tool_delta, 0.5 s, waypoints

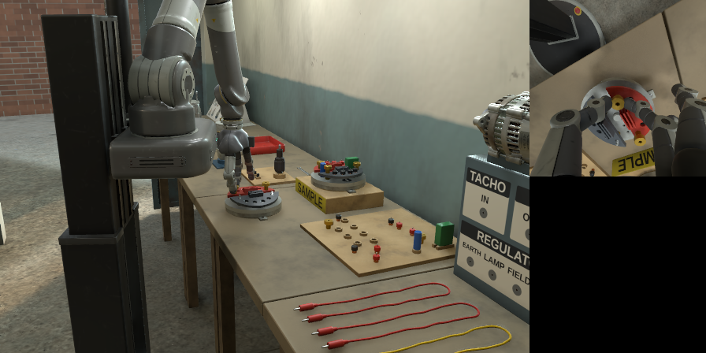R -97 473 1482, 0 100 -1, 19 1 98, 16, tips 0 -21 175, 30 97 175, 0 18 177, -30 102 173. Base. Camera 1353, 0 29 96, 100 1 0

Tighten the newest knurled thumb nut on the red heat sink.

R500500499500500510485t500522490i500497502m500467484r500497501 B500500500
